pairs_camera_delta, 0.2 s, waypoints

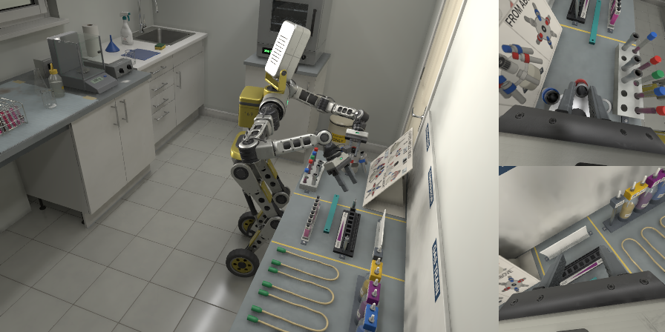R 389 71 1463, 50 87 2, -65 38 -66, 64. L 531 -65 1953, -28 95 -17, -94 -23 26, 25. Base. Camera 1886, 6 -84 -55

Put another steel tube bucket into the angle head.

R: position x=+0 y=+0 z=+0 | L: position x=-3 y=+13 z=+1 grip=-7 | base forward=+0 left=+0 turn_left=+0.0
